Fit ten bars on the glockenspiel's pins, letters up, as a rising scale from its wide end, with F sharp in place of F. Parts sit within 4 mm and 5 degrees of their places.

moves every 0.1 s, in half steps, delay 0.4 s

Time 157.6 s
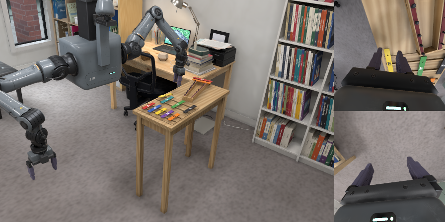C529 R371741517500600500571500570094e309654551 L529730768491600496556502417040e482605769

L487526490
L497518497
hold
hold
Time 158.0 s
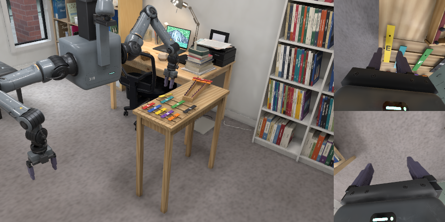C529 R370741517500600500571500570094e309654551 L515733756489599488577501436040e474606772

hold
L500518500
L500536500499500502500
L500544500
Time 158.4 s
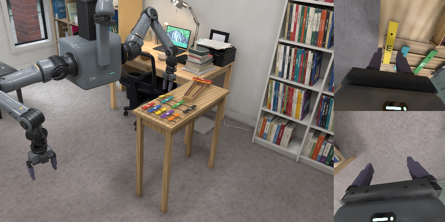C529 R371741517500600500571500570094e309654551 L513737754489599487579501438040e476608773

L501544503
L499534502
L500522500500500500474
hold
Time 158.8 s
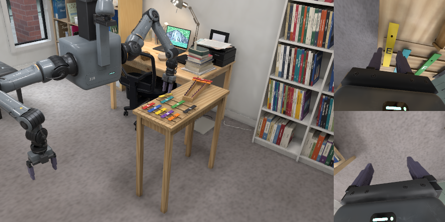C529 R371741517500600500571500570094e309654551 L513743754488598487579501438040e478611774

L500502500
hold
hold
hold
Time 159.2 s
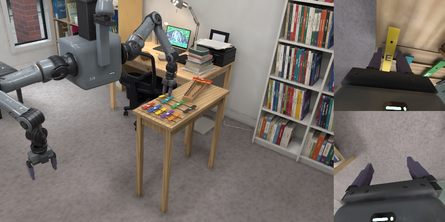C529 R371741517500600500571500570094e309654551 L513749755488598487579501438040e483616774

hold
hold
L500498500
L500486500
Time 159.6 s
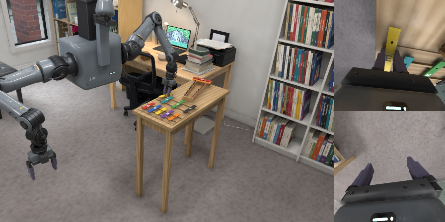C529 R371741517500600500571500570094e309654551 L513749755488598487579501438024e483616774

L500468500
L500450500
L499438502
L500438500e463464495
L502448501500500500500
L510468507500504500500
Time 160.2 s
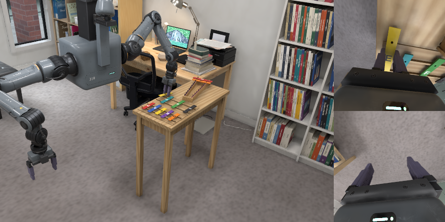C529 R371741517500600500571500570094e309654551 L513746754488598487579501438024e481613774

L523488517500512500500
L546496531503524497500
L565498546504536495500
L582500557504546495500
